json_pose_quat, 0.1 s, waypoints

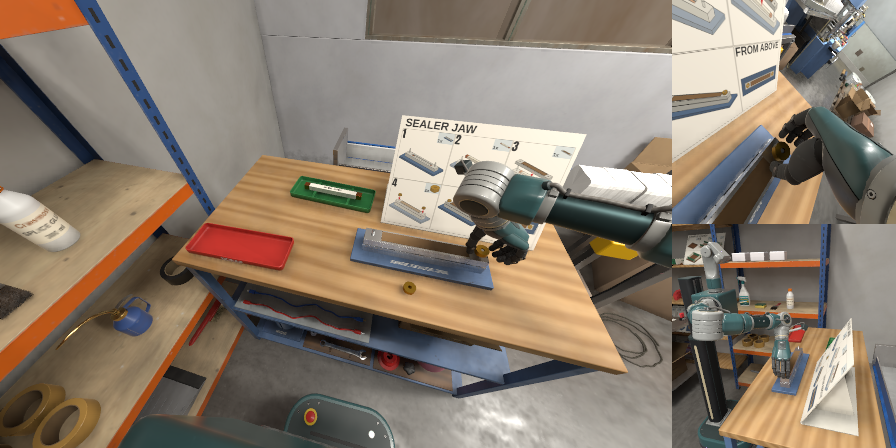R 501 -258 85, 1 1 -100, 23 -97 0, 40, tips 14 19 124, 21 74 126, 4 74 126, -13 74 122, -28 76 109. Base. Camera 130 13 520, 65 14 -75, 21 -98 0
{"arm": {"position": [0.501, -0.258, 0.085], "rotation": [0.002, -0.993, -0.114, -0.008], "gripper": 0.040, "thumb": [0.014, 0.019, 0.124], "index": [0.021, 0.074, 0.126], "middle": [0.004, 0.074, 0.126], "ring": [-0.013, 0.074, 0.122], "little": [-0.028, 0.076, 0.109]}, "base": [0.000, 0.000, 0.000]}

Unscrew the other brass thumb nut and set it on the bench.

{"arm": {"rotation": [0.001, -0.996, 0.094, -0.002], "thumb": [0.015, 0.019, 0.124], "little": [-0.028, 0.075, 0.109]}}
